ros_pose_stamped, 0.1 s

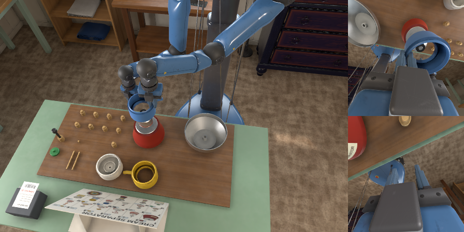R 320 -440 70, 0 0 -100, -25 -97 0, 47. L 489 -265 299, 0 0 -100, 3 -100 0, 10. Base. Camera 1108 -27 1197, -53 -13 -84, -17 98 -4
right_pose: {position: {x: 0.3202, y: -0.4403, z: 0.0697}, orientation: {x: -0.992, y: 0.126, z: 0.000, w: 0.001}}
right_gripper: {position: 0.0466}
left_pose: {position: {x: 0.4885, y: -0.2648, z: 0.2992}, orientation: {x: 1.000, y: 0.013, z: 0.001, w: 0.001}}
left_gripper: {position: 0.0100}
base: {forward: 0.0000, left: 0.0000, turn_left: 0.000}

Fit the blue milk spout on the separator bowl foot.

right_pose: {position: {x: 0.3202, y: -0.4400, z: 0.0699}, orientation: {x: -0.992, y: 0.126, z: 0.000, w: 0.001}}
left_pose: {position: {x: 0.4880, y: -0.2637, z: 0.2864}, orientation: {x: 1.000, y: 0.013, z: 0.001, w: 0.002}}
left_gripper: {position: 0.0000}
base: {forward: 0.0000, left: 0.0001, turn_left: 0.000}
